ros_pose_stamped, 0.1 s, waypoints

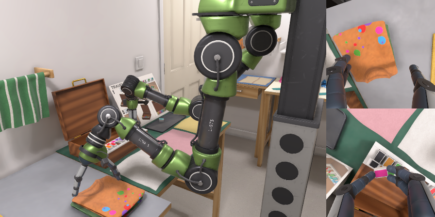R 641 -67 116, 0 0 -100, -63 78 -1, 24, tips 0 -20 145, 12 22 146, -12 21 146. L 417 400 117, 0 0 -100, 34 94 0, 126, tips 0 75 145, 12 -74 147, -12 -74 147. Base. Camera -167 873 640, 52 -78 -34, -84 -54 -2
right_pose: {position: {x: 0.6413, y: -0.0672, z: 0.1160}, orientation: {x: -0.332, y: 0.943, z: -0.003, w: 0.000}}
right_gripper: {position: 0.0243}
right_thumb: {thumb_x: 0.0000, thumb_y: -0.0201, thumb_z: 0.1448}
right_index: {index_x: 0.0115, index_y: 0.0215, index_z: 0.1463}
right_middle: {middle_x: -0.0115, middle_y: 0.0212, middle_z: 0.1461}
left_pose: {position: {x: 0.4170, y: 0.4000, z: 0.1169}, orientation: {x: 0.175, y: 0.985, z: -0.002, w: 0.001}}
left_gripper: {position: 0.1261}
left_thumb: {thumb_x: 0.0000, thumb_y: 0.0752, thumb_z: 0.1454}
left_index: {index_x: 0.0115, index_y: -0.0741, index_z: 0.1465}
left_middle: {middle_x: -0.0115, middle_y: -0.0741, middle_z: 0.1465}
base: {forward: 0.0000, left: 0.0000, turn_left: 0.000}

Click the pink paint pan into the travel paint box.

right_pose: {position: {x: 0.6363, y: -0.0228, z: 0.1160}, orientation: {x: -0.425, y: 0.905, z: -0.003, w: 0.000}}
right_gripper: {position: 0.0092}
right_thumb: {thumb_x: 0.0000, thumb_y: -0.0109, thumb_z: 0.1418}
right_index: {index_x: 0.0115, index_y: 0.0125, index_z: 0.1434}
right_middle: {middle_x: -0.0115, middle_y: 0.0132, middle_z: 0.1440}
left_pose: {position: {x: 0.4172, y: 0.3998, z: 0.1170}, orientation: {x: 0.173, y: 0.985, z: -0.004, w: 0.001}}
base: {forward: 0.0000, left: 0.0003, turn_left: 0.000}
